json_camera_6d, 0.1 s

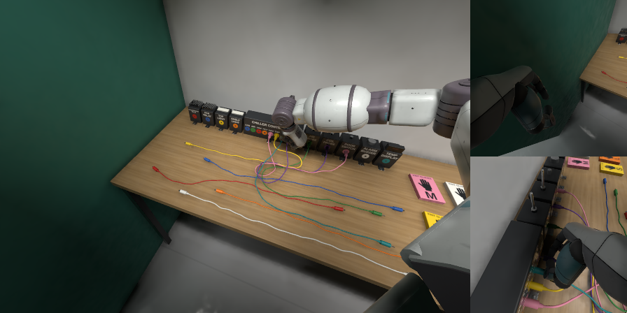R 254 -67 908, -18 23 96, 84 55 2, 0, tips 23 46 133, 27 72 136, 9 56 79. L -566 64 235, 21 70 68, 61 45 -65, 6, tips 24 -39 133, 26 -78 135, 9 -54 93. Base. Head -27 47. Camera 655, 0 -68 -73
{"right": {"position": [0.254, -0.067, 0.908], "rotation": [0.519, -0.804, 0.290, 0.837, 0.548, 0.022], "gripper": 0.000, "thumb": [0.023, 0.046, 0.133], "index": [0.027, 0.072, 0.136], "middle": [0.009, 0.056, 0.079]}, "left": {"position": [-0.566, 0.064, 0.235], "rotation": [0.767, -0.551, 0.329, 0.606, 0.453, -0.654], "gripper": 0.006, "thumb": [0.024, -0.039, 0.133], "index": [0.026, -0.078, 0.135], "middle": [0.009, -0.054, 0.093]}, "base": [0.000, 0.000, 0.000], "head": [-0.470, 0.821]}

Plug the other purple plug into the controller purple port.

{"right": {"position": [0.249, -0.055, 0.899], "rotation": [0.517, -0.804, 0.293, 0.837, 0.547, 0.022], "gripper": 0.000, "thumb": [0.027, 0.063, 0.123], "index": [0.030, 0.054, 0.125], "middle": [0.009, 0.056, 0.078]}, "left": {"position": [-0.566, 0.063, 0.235], "rotation": [0.767, -0.550, 0.330, 0.606, 0.452, -0.654], "gripper": 0.006, "thumb": [0.024, -0.039, 0.134], "index": [0.026, -0.077, 0.136], "middle": [0.009, -0.054, 0.093]}, "base": [0.000, 0.000, 0.000], "head": [-0.470, 0.821]}
